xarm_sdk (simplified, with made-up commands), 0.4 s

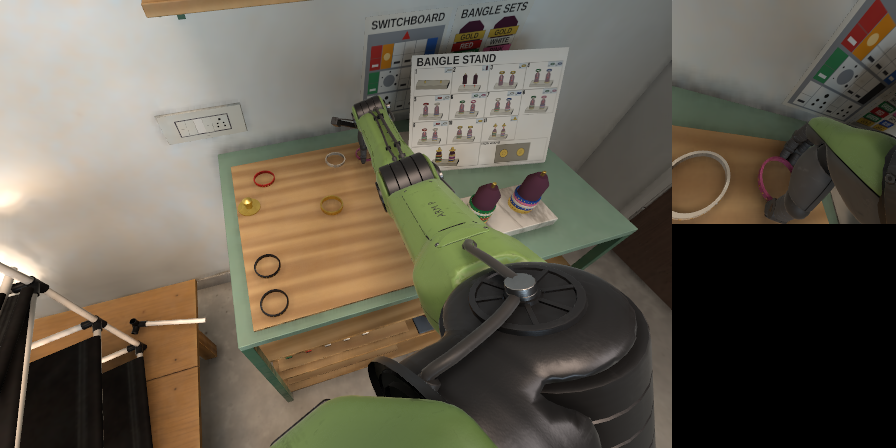R 640 -550 23, 0 0 -100, 63 -78 0, 57, tips 14 10 125, 21 82 126, 4 82 125, -13 78 122. Base. Head -37 53. Camera 108 -43 628, 48 -36 -80, -60 -80 0
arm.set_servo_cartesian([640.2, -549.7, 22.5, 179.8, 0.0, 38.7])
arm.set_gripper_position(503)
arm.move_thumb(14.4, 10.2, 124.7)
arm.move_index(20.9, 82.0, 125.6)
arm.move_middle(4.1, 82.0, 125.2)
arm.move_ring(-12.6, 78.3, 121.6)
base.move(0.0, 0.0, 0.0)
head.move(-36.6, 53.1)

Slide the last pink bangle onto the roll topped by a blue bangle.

arm.set_servo_cartesian([638.0, -550.4, 39.8, 179.5, 0.5, 37.4])
arm.set_gripper_position(350)
arm.move_thumb(15.5, 18.5, 123.8)
arm.move_index(21.0, 76.8, 124.7)
arm.move_middle(4.1, 79.5, 125.2)
arm.move_ring(-12.6, 75.9, 121.6)
